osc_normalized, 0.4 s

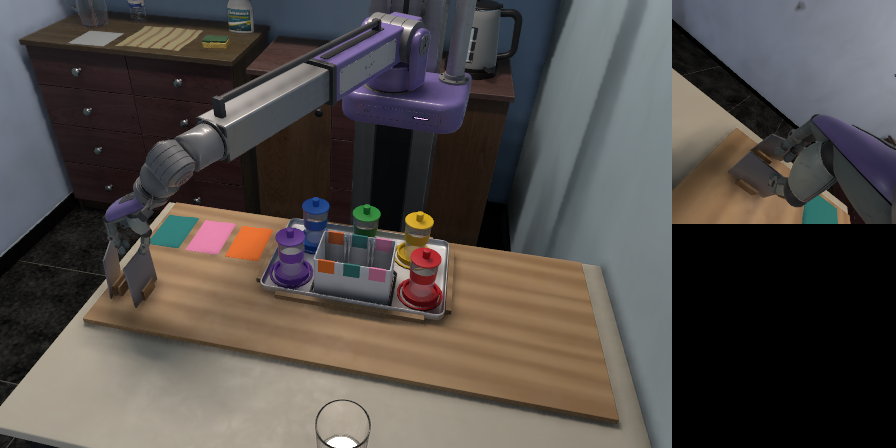R 825 -355 979, 0 0 -100, 9 -100 0, 24, tips 15 28 122, 24 67 123, 6 67 123, -8 31 78, -18 32 70. Base. Camera 1499 256 1662, -77 -22 -60, -29 96 2

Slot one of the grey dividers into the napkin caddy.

[-0.002, 0.003, -0.051, 0.000, 0.000, 0.000, 0.51, 0.001, 0.011, 0.004, 0.000, 0.000, 0.000, 0.000, 0.000, 0.000, 0.000, 0.000, 0.000, 0.000, 0.000, 0.000, 0.000, 0.000, 0.000]
